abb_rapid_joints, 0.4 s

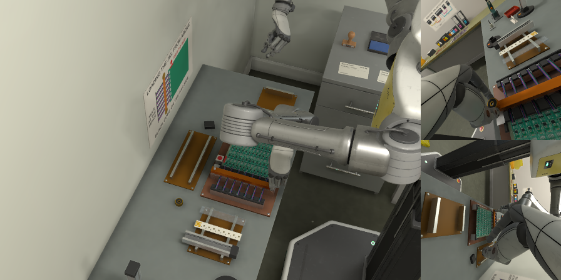R joints 31 87 -45 97 142 -68 -147, 513 -426 211, 48 43 -76, -67 74 0, 3, tips 16 37 135, 17 65 136, 7 47 80, -11 43 71. L joints 85 12 -113 116 90 -86 -141, 376 41 67, 0 0 -100, 15 -99 0, 7, tips 16 -35 133, 16 -69 136, 7 -47 74, -11 -44 65. Torso joints 821. Base. Camera 318 1043 1465, 17 -62 -77, -96 -28 1
T_ROB_R: MoveAbsJ [31.1,86.6,-44.7,96.8,142.1,-67.9,-147.1], vmax, fine, tool0;
T_ROB_R: g_MoveTo 3.0;
T_ROB_R: Set_thumb [16.2,36.8,134.7];
T_ROB_R: Set_index [17.3,64.6,135.8];
T_ROB_R: Set_middle [6.5,47.4,79.9];
T_ROB_R: Set_ring [-10.7,43.3,70.9];
T_ROB_L: MoveAbsJ [84.5,12.3,-113.4,115.7,89.6,-85.6,-141.3], vmax, fine, tool0;
T_ROB_L: g_MoveTo 6.7;
T_ROB_L: Set_thumb [16.1,-35.4,133.1];
T_ROB_L: Set_index [16.1,-69.4,135.7];
T_ROB_L: Set_middle [7.3,-47.2,73.7];
T_ROB_L: Set_ring [-10.6,-43.7,65.4];
Set_torso [820.9];
Set_base [0.0,0.0,0.0];

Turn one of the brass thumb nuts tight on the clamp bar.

T_ROB_R: MoveAbsJ [31.1,86.6,-44.7,96.9,142.1,-67.9,-147.0], vmax, fine, tool0;
T_ROB_R: g_MoveTo 3.1;
T_ROB_R: Set_thumb [16.1,37.0,134.7];
T_ROB_R: Set_index [16.8,64.6,136.0];
T_ROB_R: Set_middle [6.5,47.3,79.4];
T_ROB_R: Set_ring [-10.7,43.3,70.3];
T_ROB_L: MoveAbsJ [85.0,11.9,-114.4,116.8,87.7,-85.9,-142.7], vmax, fine, tool0;
T_ROB_L: g_MoveTo 0.0;
T_ROB_L: Set_thumb [20.1,-70.3,116.2];
T_ROB_L: Set_index [24.8,-27.3,114.4];
T_ROB_L: Set_middle [7.4,-47.3,68.7];
T_ROB_L: Set_ring [-10.6,-44.9,61.4];
